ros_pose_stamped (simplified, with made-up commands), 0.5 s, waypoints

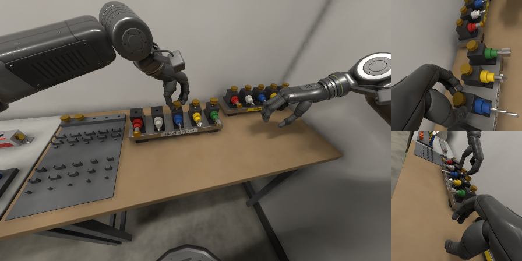R 457 -366 97, 0 28 -96, 44 86 25, 40, tips 15 19 125, 23 74 125, 6 75 125, -10 40 66, -21 39 60. L 579 -68 110, 0 1 -100, -64 77 0, 28, tips 16 -25 124, 24 -69 126, 6 -68 125, -10 -42 57, -22 -41 51. Base. Head -15 31. Camera 218 -25 361, 66 -22 -72, -24 -97 7
right_pose: {position: {x: 0.4567, y: -0.3659, z: 0.0968}, orientation: {x: -0.225, y: -0.964, z: -0.136, w: 0.030}}
right_gripper: {position: 0.0400}
right_thumb: {thumb_x: 0.0153, thumb_y: 0.0192, thumb_z: 0.1246}
right_index: {index_x: 0.0234, index_y: 0.0738, index_z: 0.1251}
right_middle: {middle_x: 0.0064, middle_y: 0.0746, middle_z: 0.1253}
right_ring: {ring_x: -0.0099, ring_y: 0.0404, ring_z: 0.0662}
right_little: {little_x: -0.0214, little_y: 0.0391, little_z: 0.0597}
left_pose: {position: {x: 0.5793, y: -0.0684, z: 0.1098}, orientation: {x: -0.337, y: 0.941, z: 0.003, w: 0.003}}
left_gripper: {position: 0.0285}
left_thumb: {thumb_x: 0.0158, thumb_y: -0.0252, thumb_z: 0.1243}
left_index: {index_x: 0.0241, index_y: -0.0689, index_z: 0.1260}
left_middle: {middle_x: 0.0063, middle_y: -0.0684, middle_z: 0.1249}
left_ring: {ring_x: -0.0097, ring_y: -0.0424, ring_z: 0.0569}
left_little: {little_x: -0.0221, little_y: -0.0411, little_z: 0.0513}
base: {forward: 0.0000, left: 0.0000, turn_left: 0.000}
head: {pan: -0.256, tilt: 0.539}

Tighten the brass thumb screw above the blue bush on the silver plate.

right_pose: {position: {x: 0.4568, y: -0.3659, z: 0.0965}, orientation: {x: -0.225, y: -0.964, z: -0.136, w: 0.031}}
right_gripper: {position: 0.0404}
right_thumb: {thumb_x: 0.0154, thumb_y: 0.0189, thumb_z: 0.1246}
right_index: {index_x: 0.0236, index_y: 0.0739, index_z: 0.1249}
right_middle: {middle_x: 0.0064, middle_y: 0.0749, middle_z: 0.1255}
right_ring: {ring_x: -0.0092, ring_y: 0.0403, ring_z: 0.0661}
right_little: {little_x: -0.0213, little_y: 0.0389, little_z: 0.0594}
left_pose: {position: {x: 0.5796, y: -0.0692, z: 0.1097}, orientation: {x: -0.752, y: 0.660, z: 0.002, w: 0.000}}
left_gripper: {position: 0.0235}
left_thumb: {thumb_x: 0.0151, thumb_y: -0.0291, thumb_z: 0.1243}
left_index: {index_x: 0.0241, index_y: -0.0656, index_z: 0.1251}
left_middle: {middle_x: 0.0063, middle_y: -0.0655, middle_z: 0.1249}
left_ring: {ring_x: -0.0097, ring_y: -0.0398, ring_z: 0.0661}
left_little: {little_x: -0.0211, little_y: -0.0393, little_z: 0.0595}
